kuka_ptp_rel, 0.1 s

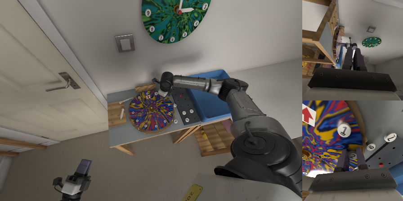R joints 32 61 -47 102 63 -85 20, 452 -400 37, 0 0 -100, 21 -98 0, 22. L joints 70 59 -124 118 81 42 -115, 418 163 118, 57 -82 2, -1 1 100, 8. Torso joints 467. Base. Head -43 59. Camera 209 -46 692, 37 -35 -86, -69 -73 0

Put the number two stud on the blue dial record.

R: PTP_REL {A1 -0.03, A2 -0.05, A3 -0.06, A4 -0.07, A5 -0.11, A6 0.02, A7 0.01}
R: GRIP(34.0)
L: GRIP(9.0)
